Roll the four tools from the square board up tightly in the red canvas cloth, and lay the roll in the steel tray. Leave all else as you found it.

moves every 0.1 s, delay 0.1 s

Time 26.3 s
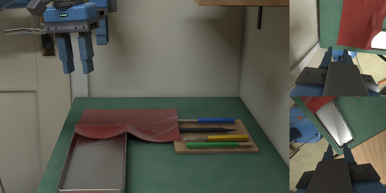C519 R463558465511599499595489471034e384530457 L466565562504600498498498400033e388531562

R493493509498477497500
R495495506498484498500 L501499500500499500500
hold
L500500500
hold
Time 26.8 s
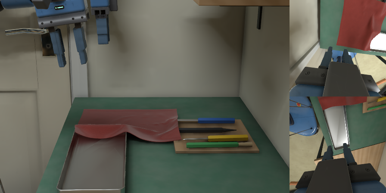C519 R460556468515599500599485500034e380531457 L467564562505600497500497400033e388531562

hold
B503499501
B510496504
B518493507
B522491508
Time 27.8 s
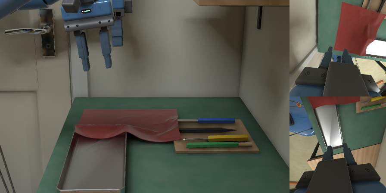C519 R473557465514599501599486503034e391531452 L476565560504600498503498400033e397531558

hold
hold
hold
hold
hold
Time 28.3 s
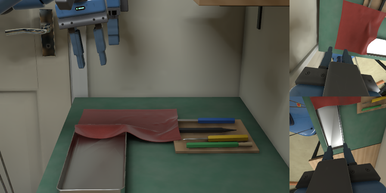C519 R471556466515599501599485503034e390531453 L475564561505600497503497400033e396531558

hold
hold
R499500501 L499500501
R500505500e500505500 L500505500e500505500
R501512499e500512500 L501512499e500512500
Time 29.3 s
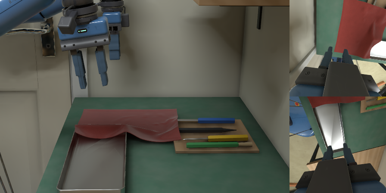C519 R471568466515599501599485503034e390540452 L474576560505600497503497400033e396541558

R500520500e500521500 L500520500e500521500
R500520500e500520500 L501520500e500520500
R501520500e500520500 L500520500e500520500
R500520500e500520500 L500520500e500520500
R500520500e500520500 L500519500e500520500
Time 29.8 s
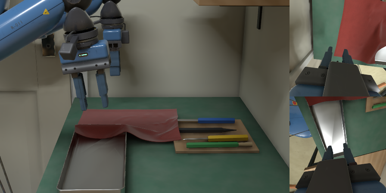C519 R471580466515599501599485503034e390554452 L474589561505600497503497400033e395554558

R499519500e500520500 L500518500e500520500
R500519500e500520500 L500519500e500520500
R500519500e500520500 L500520500e500520500
R500519500e500520500 L500519500e500520500
R500519500e500520500 L500519500e500520500
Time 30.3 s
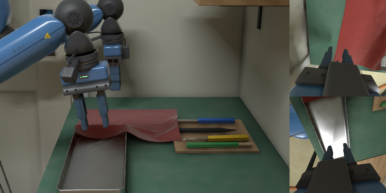C519 R471590466515599501599485503034e390563452 L475599561505600497503497400033e396563558

R500516500e501520500 L500516500e501520500
R500510500e503517500 L499511500e502517500
R500504500
hold
L500500500
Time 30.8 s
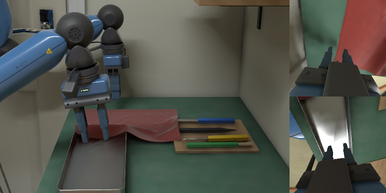C519 R471596466515599501599485503034e391572453 L474605561505600497503497400033e396572558

hold
hold
L500508498500500502500
L499515497500500504500
L499516498500500504500
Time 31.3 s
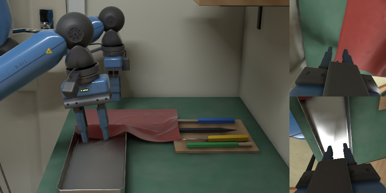C519 R471596466515599501599485503034e391572453 L474607560503600497503497400033e396572558

L500515499
L500514499
L499513500
L500508500
L500502500
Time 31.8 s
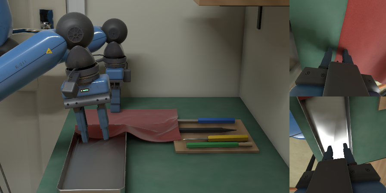C519 R471596466515599501599485503034e391572453 L474615559500600497503497400034e396572558

hold
hold
L500502500500500500466
hold
hold
hold
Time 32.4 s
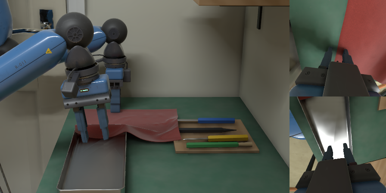C519 R471596466515599501599485503034e390572453 L474615559500600497503497400034e396572558

hold
hold
hold
hold
hold
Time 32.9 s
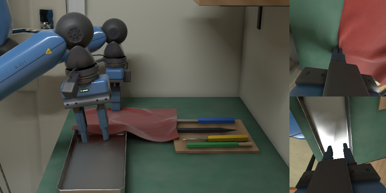C519 R471596466515599501599485503034e390572453 L474614559500600497503497400002e396572558

hold
L496500509502500500500
L492499516503500500500
L490499519
L490499519
L490499519
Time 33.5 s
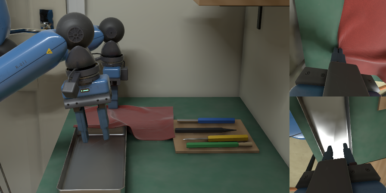C519 R471596466515599501599485503034e391572453 L472614565500600499503499400002e393572558

L491500517501500501500
L495500510
hold
hold
hold
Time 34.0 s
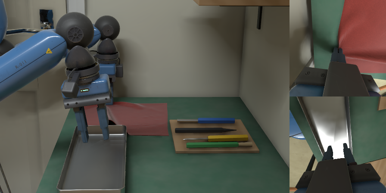C519 R471596466515599501599485503034e391572453 L468614571500600500503500400002e391573559

hold
L501499505507500499500
L503499509513500499500
L502499507509500500500
hold
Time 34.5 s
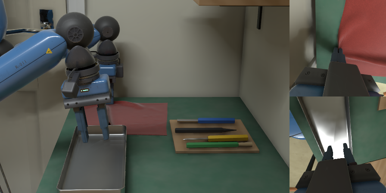C519 R471596466515599501599485503034e390572453 L468614573500600509503509400002e391573558

hold
L500500500
L500500500500500500520
hold
hold
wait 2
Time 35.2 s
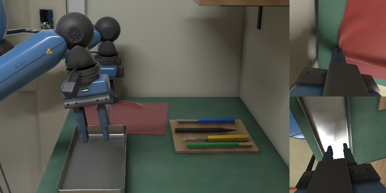C519 R471596466515599501599485503034e390572453 L469614574500599512503512401002e391573558

hold
L500498499
L500486499500500499500
L503473497500500498500
L515474485500500496500
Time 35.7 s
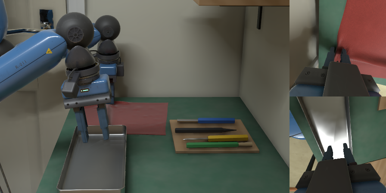C519 R471596466515599501599485503034e390572453 L469611574500599512503512401022e391573558

L529482470499500495540
L539491459498501496540
L545497454498501497540
L547500453498500496540
L547500453497500494540
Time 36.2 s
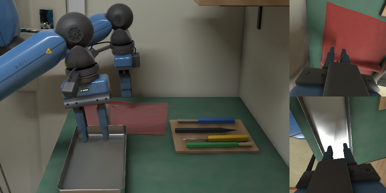C519 R471596466515599501599485503034e390572453 L485603557508599510503510401027e405570556

L546499452497501493528
L546499452497501493500
L547499453497500493500
L547500453497500493500
L547500452498500493500
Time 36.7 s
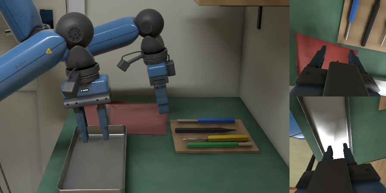C519 R471596466515599501599485503034e390572453 L512603531519598506503505400070e425562547

L547499453498500493500
L545499454497501493500
L542499457497501493500
L535499466498500494500
L525499476499500496500
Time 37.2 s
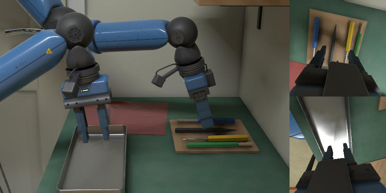C519 R471596466515599501599485503034e390572453 L537603506530595502503501400070e445545534

L513499487
L504499497499501499500
L500500501
hold
L500501499500499499494
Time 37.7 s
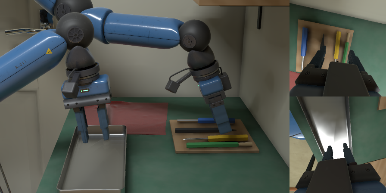C519 R471596466515599501599485503034e390572453 L544602500534594501503500400070e451536529

L497508493500498499500
L494516488500497499500
L495519490
L498518496500499499500
L499511500
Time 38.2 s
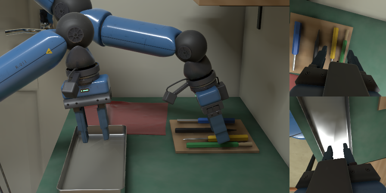C519 R471596466515599501599485503034e390572453 L543608496535594502506500400064e451535527

L500504500
hold
L500499500500500500495
hold
hold
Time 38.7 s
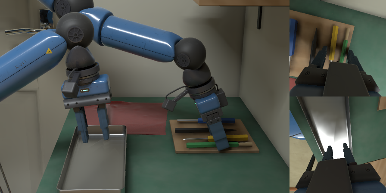C519 R471596466515599501599485503034e390572453 L543611496536593502506500400064e452533526

hold
hold
L500500500500500500495
hold
L500499500500500500495
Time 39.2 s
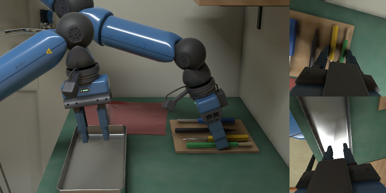C519 R471596466515599501599485503034e390572453 L543611496536593502506500400054e452533526

hold
L499499500500500500495
L499500500
L500500500500500500495
hold
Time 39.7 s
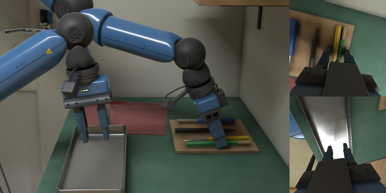C519 R471596466515599501599485503034e390572453 L543611496536593502506500400039e452533526

L500499500500500500495
hold
L499500500500500500495
hold
L500500500500500500495
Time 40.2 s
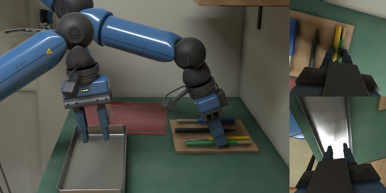C519 R471596466515599501599485503034e390572453 L543611496536593502506500400030e452533526

hold
L500500500500500500495
hold
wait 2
L500500500500500500504
hold
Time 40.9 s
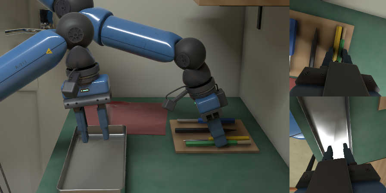C519 R471596466515599501599485503034e390572453 L543611496536593502506500400029e452533526

hold
L500499500
hold
hold
hold
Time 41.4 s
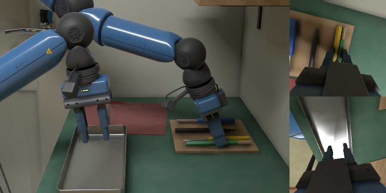C519 R471596466515599501599485503034e390572453 L543611496536593502506500400029e452533526

hold
hold
hold
hold
hold
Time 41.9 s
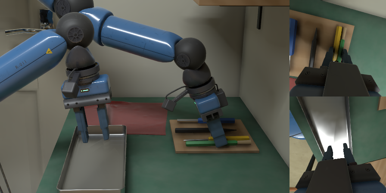C519 R471596466515599501599485503034e390572453 L543611496536593502506500400029e452533526

hold
hold
hold
hold
hold
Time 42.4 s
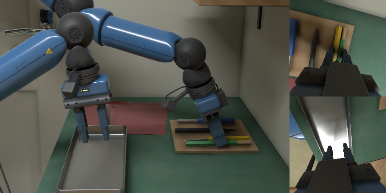C519 R471596466515599501599485503034e390572453 L543611496536593502506500400029e452533526

hold
hold
hold
hold
hold
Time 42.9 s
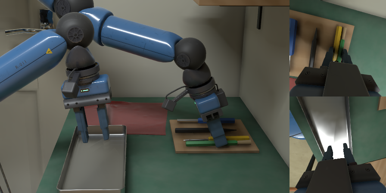C519 R471596466515599501599485503034e390572453 L543611496536593502506500400029e452533526

hold
hold
hold
hold
hold
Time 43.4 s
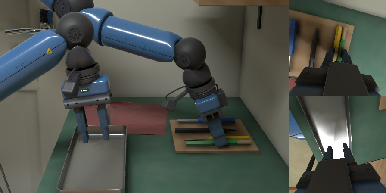C519 R471596466515599501599485503034e390572453 L543611496536593502506500400029e452533526

hold
hold
hold
hold
L501499500
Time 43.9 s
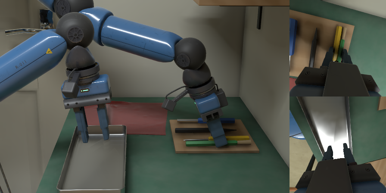C519 R471596466515599501599485503034e390572453 L543611496536593502506500400029e452533526

hold
hold
hold
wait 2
L499485500
L497473501500501500500
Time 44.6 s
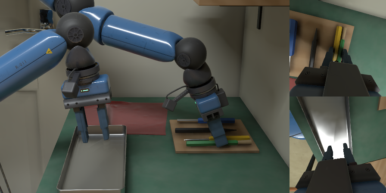C519 R471596466515599501599485503034e390572453 L543611496536593502506500400029e452532526

L489476507500507500500
L481485513500512500500
L475490517500516500500
L467494522500521500500
L459499527500526500500
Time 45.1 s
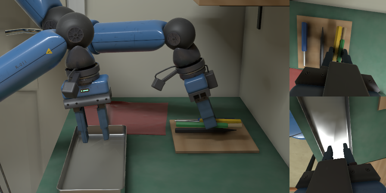C519 R471596466515599501599485503034e391572453 L535600500536593496490500400029e441548533

L455501529500528500500
L455500530501528500500
L455500530501528500500
L455501529500529501500
L455501529500529501500
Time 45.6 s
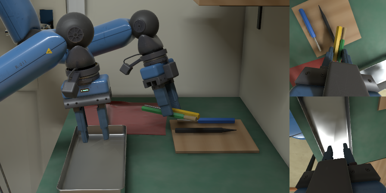C519 R471596466515599501599485503034e391572453 L511600515530593479443500418029e419565548

L455501530500528501500
L454501530500528500500
L454500530500529500500
L454500531501529501500
L455501531501528500500
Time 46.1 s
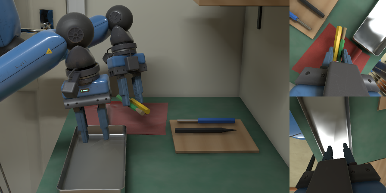C519 R471596466515599501599485503034e391572453 L486600531515593467409501459029e402571556

L457503529501526496500
L462507525501523495500
L474516517501516499500
L486524509500508504500
L494527503500503505500
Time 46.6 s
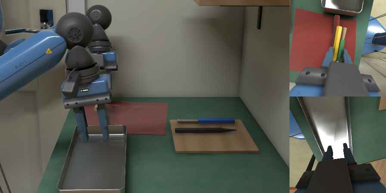C519 R471596466515599501599485503034e390572453 L465603545504593464400505502029e387573558

L498524501
L499514500500500501500
hold
hold
hold
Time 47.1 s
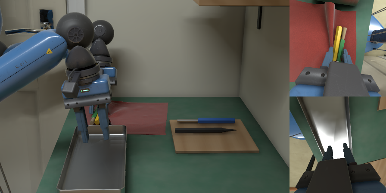C519 R471596466515599501599485503034e391572453 L463613545498593464400500505029e386573558

R500500500
hold
hold
hold
hold
hold
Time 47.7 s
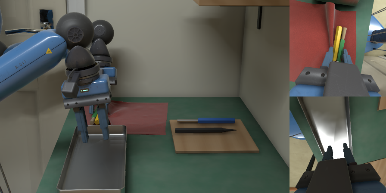C519 R471596466515599501599485503034e390572453 L463612545499593464400500505029e386573558

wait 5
L500500500500500500510
L500500500500500500509
hold
hold
hold
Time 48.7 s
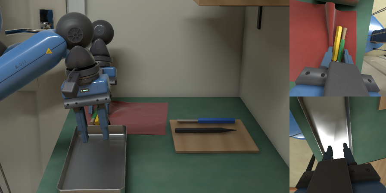C519 R471596466515599501599485503034e390572453 L463613545498593464400500505039e386573558

hold
L500497500
L501486500501500498500
L504474499501498497500
L515475494501490500500
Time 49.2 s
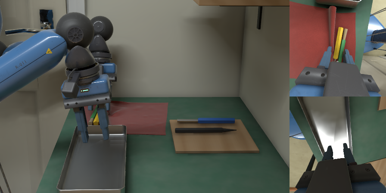C519 R471596466515599501599485503034e390572453 L464608545500594465400502504038e386573558

L530481489502481503540
L540491486502476505540
L545498485503473506540
L547500484503471505540
L546500484503471504532
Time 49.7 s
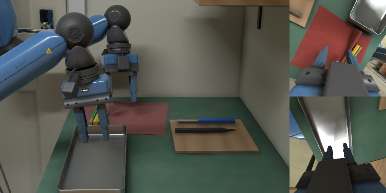C519 R471596466515599501599485503034e390572453 L483602539507595471407496464065e401571557

L545500485504471503500
L546499485504471503500
L546500485504471503500
L545500485504471503500
L545500485504471503500
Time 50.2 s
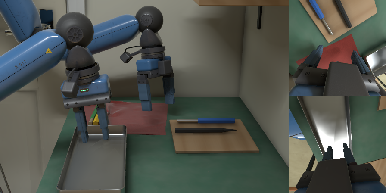C519 R471596466515599501599485503034e390572453 L509602531513598483440494420090e422564552

L545500485504471503500
L545500485504471503500
L543500486504472502500
L536499488503476502500
L527499491502482502500
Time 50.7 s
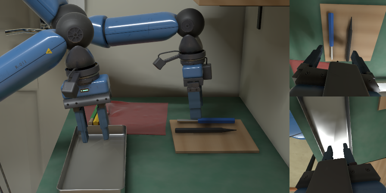C519 R471596466515599501599485503034e390572453 L533602523512599498490499400090e446547543

L515500495501490501500
hold
hold
hold
hold
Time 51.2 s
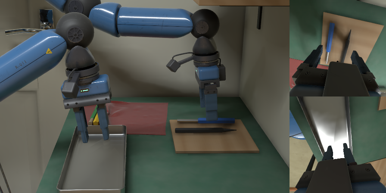C519 R471596466515599501599485503034e390572453 L538602521510599500503500400090e455535540

hold
L499509500500501501504
L497519499
L498522499
L499519500
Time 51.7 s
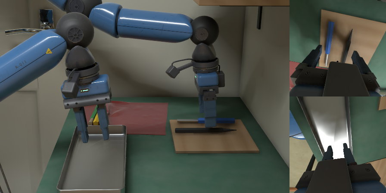C519 R471596466515599501599485503034e390572453 L538608521509600500502500400094e456534540

L500510500500500500500
hold
hold
L499500500500500500495
hold
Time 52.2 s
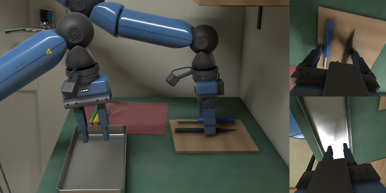C519 R471596466515599501599485503034e390572453 L538612521509600500502500400094e458532539

hold
hold
L500499500500500500495
hold
L500499500500500500495
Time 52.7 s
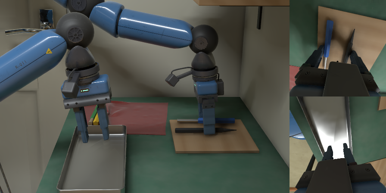C519 R471596466515599501599485503034e390572453 L538612521509600500502500400084e458532539

hold
L500500500500500500495
hold
L500500500500500500495
hold
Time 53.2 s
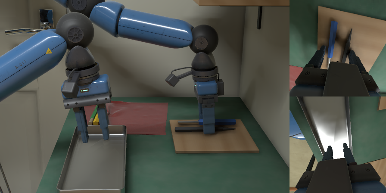C519 R471596466515599501599485503034e390572453 L538612521509600500502500400069e458531539

L500499500500500500495
hold
L500499500500500500495
hold
L500500500500500500495
